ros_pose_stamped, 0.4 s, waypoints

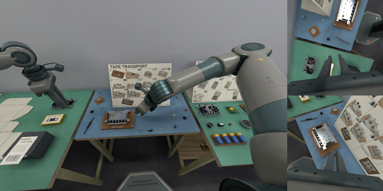R 483 7 88, 31 38 -87, 78 -62 0, 9. L 497 392 170, 0 0 -100, -92 -39 0, 29. Base. Camera 137 -4 557, 71 -5 -70, -7 -100 0
right_pose: {position: {x: 0.4835, y: 0.0066, z: 0.0877}, orientation: {x: -0.872, y: -0.419, z: -0.228, w: 0.110}}
right_gripper: {position: 0.0093}
left_pose: {position: {x: 0.4967, y: 0.3919, z: 0.1699}, orientation: {x: -0.834, y: 0.553, z: 0.001, w: 0.000}}
left_gripper: {position: 0.0288}
base: {forward: 0.0000, left: 0.0000, turn_left: 0.000}

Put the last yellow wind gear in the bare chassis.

right_pose: {position: {x: 0.5030, y: 0.0931, z: 0.0840}, orientation: {x: -0.895, y: -0.364, z: -0.241, w: 0.097}}
right_gripper: {position: 0.0002}
left_pose: {position: {x: 0.4967, y: 0.3922, z: 0.1697}, orientation: {x: -0.833, y: 0.553, z: 0.001, w: 0.000}}
